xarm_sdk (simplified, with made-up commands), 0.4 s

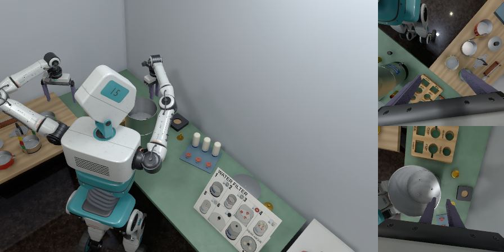R 585 -55 359, 1 0 -100, 88 -48 1, 32. L 301 387 406, 0 0 -100, -32 95 0, 128. Base. Camera -756 -521 1586, 69 11 -72, 28 -95 11
right.set_servo_cartesian([585.4, -54.7, 358.6, 179.7, -0.2, 61.2])
right.set_gripper_position(215)
left.set_servo_cartesian([301.5, 386.7, 405.8, 179.9, 0.1, -161.0])
left.set_gripper_position(850)
base.move(0.0, 0.0, 0.0)

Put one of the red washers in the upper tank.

right.set_servo_cartesian([584.1, -134.5, 333.6, 175.7, -2.8, 43.3])
right.set_gripper_position(249)
left.set_servo_cartesian([301.5, 386.4, 406.0, 179.9, 0.1, -161.0])
